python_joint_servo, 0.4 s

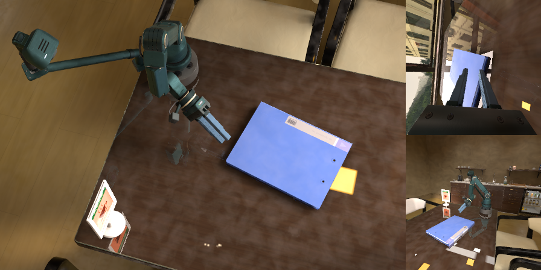R joints 36 36 139 120 57 83, 326 -5 65, 81 31 -50, -38 -38 -84, 26. Camera 1002 -355 1619, -41 17 -89, 48 88 -5
arm.servo_j([0.630, 0.623, 2.424, 2.092, 0.993, 1.443])
arm.gripper.move(0.026)

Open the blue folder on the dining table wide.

arm.servo_j([0.564, 0.711, 2.406, 2.269, 0.990, 1.469])
